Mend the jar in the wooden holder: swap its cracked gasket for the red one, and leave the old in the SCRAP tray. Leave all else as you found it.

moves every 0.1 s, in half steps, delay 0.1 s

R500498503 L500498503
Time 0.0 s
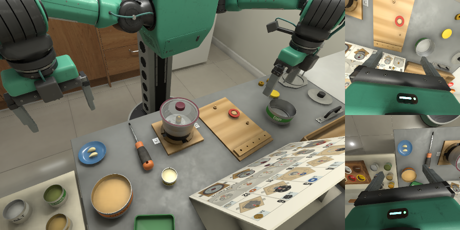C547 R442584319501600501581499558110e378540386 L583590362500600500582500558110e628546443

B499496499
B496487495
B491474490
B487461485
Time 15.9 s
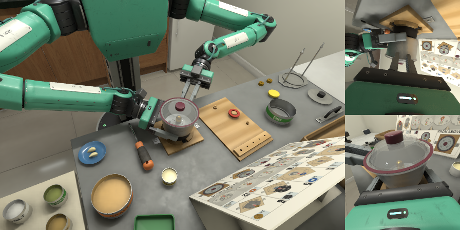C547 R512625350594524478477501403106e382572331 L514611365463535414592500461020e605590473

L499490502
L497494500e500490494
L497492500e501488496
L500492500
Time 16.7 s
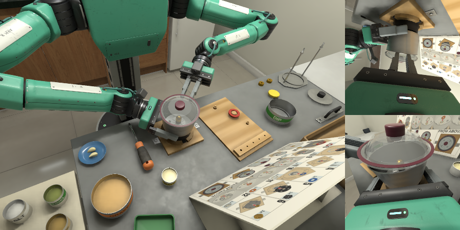C547 R512625350594525478477499403105e383571331 L514608365463534414592500461020e605587472

L499498502
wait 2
L497500500
L496500499
hold
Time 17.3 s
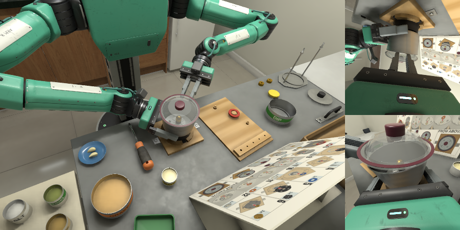C547 R512625350594525478477499403105e383571331 L514608365463534414592500461020e605587472

hold
hold
L499508504
L501516508
L504518511
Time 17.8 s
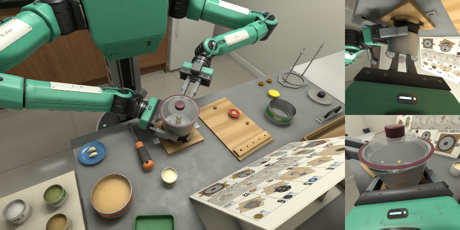C547 R512625350594525478477499403105e383571331 L513608365463534414592500461020e605588472

L506514515
L511506525503500500500
L513492532506498500522
L511472525515494497500
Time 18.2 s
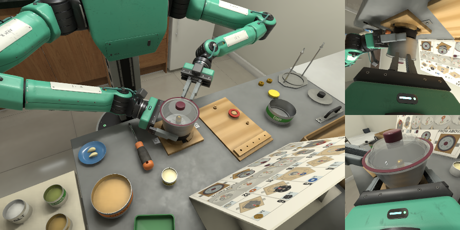C547 R512625350594525478477499403105e383571331 L516611369463535414592500461020e606589476

L506456515528492495500
L500450506536490494500
L499454502536488494500
L495464493536488494500e486424436
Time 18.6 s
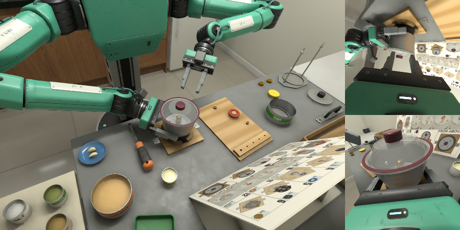C547 R512625350594525478477499403105e383572331 L517603371470553421594504467042e607576474

L493476486536488494500e481428432
L490486481538488492500e475438424
L488492480538488492500e471452423
L487492476536488494500e466456422
